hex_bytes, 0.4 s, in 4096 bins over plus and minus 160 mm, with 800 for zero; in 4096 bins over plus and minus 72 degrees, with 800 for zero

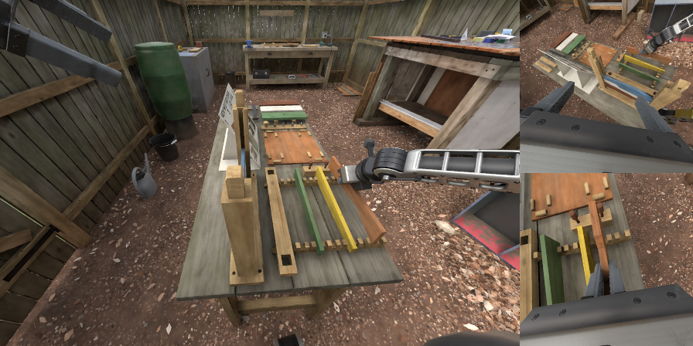R 290 416 433, -4 81 58, 100 0 7, 11. L -222 33 299, 56 61 55, 45 33 -83, 110. Base. Head -11 41. Camera 517, 0 66 75, 100 0 0

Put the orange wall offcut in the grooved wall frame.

A395D54D1800800800FFF800800800800800800000800800800800800
